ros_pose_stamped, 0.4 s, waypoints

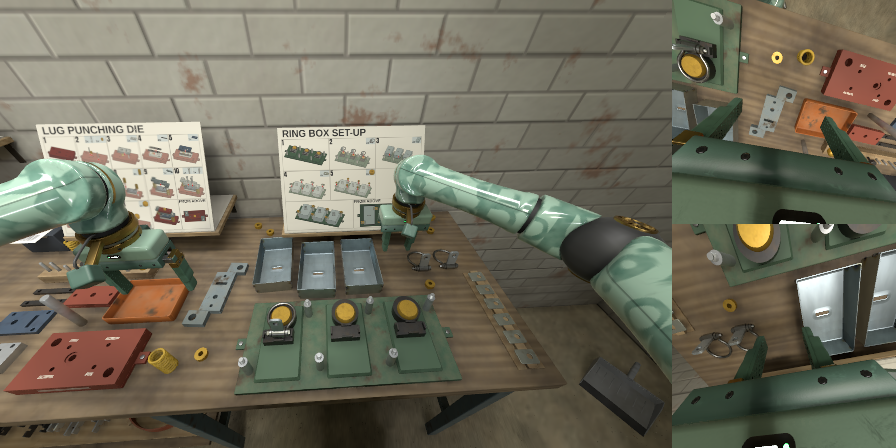R 548 -183 135, 3 0 -100, -1 100 0, 50. L 407 320 199, -1 0 -100, -2 100 0, 110. Base. Camera 138 -4 571, 76 -4 -65, -5 -100 0
right_pose: {position: {x: 0.5477, y: -0.1832, z: 0.1346}, orientation: {x: -0.003, y: 1.000, z: 0.002, w: 0.014}}
right_gripper: {position: 0.0496}
left_pose: {position: {x: 0.4075, y: 0.3205, z: 0.1995}, orientation: {x: 0.009, y: -1.000, z: 0.001, w: 0.003}}
left_gripper: {position: 0.1100}
base: {forward: 0.0000, left: 0.0000, turn_left: 0.000}

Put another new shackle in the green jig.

right_pose: {position: {x: 0.6054, y: -0.2802, z: 0.1241}, orientation: {x: -0.004, y: 1.000, z: 0.000, w: 0.004}}
left_pose: {position: {x: 0.4074, y: 0.3204, z: 0.1996}, orientation: {x: 0.009, y: -1.000, z: 0.001, w: 0.003}}
